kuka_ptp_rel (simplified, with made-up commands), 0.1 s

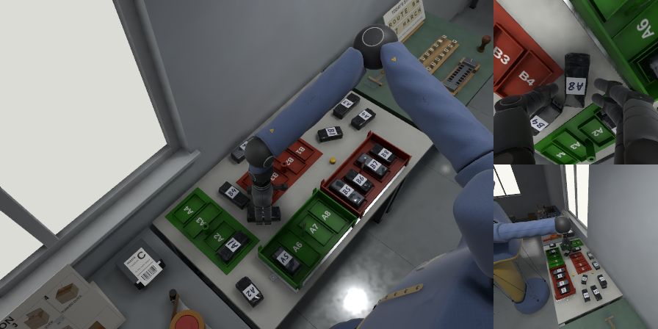R joints 98 17 -117 107 -64 0 37, 669 14 66, 0 0 -100, -78 63 0, 62, tips 0 -43 176, 15 41 178, -15 41 178. Torso joints 752. Base. Camera 153 425 1402, 44 -31 -84, -64 -76 -6

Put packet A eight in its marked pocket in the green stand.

PTP_REL {A1 -0.48, A2 -0.06, A3 -0.18, A4 -0.33, A5 0.21, A6 -0.38, A7 -0.26}
GRIP(62.0)
